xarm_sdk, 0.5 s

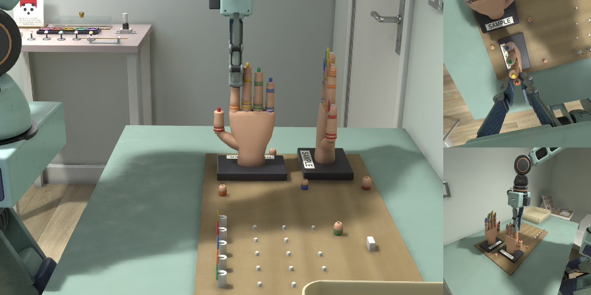R 395 325 217, 0 0 -100, 7 -100 0, 16. Base. Camera 456 -952 546, -6 93 -35, 100 7 0
arm.set_servo_cartesian([395.3, 325.5, 216.8, -179.9, -0.1, 4.0])
arm.set_gripper_position(96)
base.move(0.0, 0.0, 0.0)

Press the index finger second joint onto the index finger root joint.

arm.set_servo_cartesian([395.0, 325.4, 216.8, -180.0, -0.1, 4.0])
arm.set_gripper_position(171)
base.move(-0.1, -0.1, 0.0)
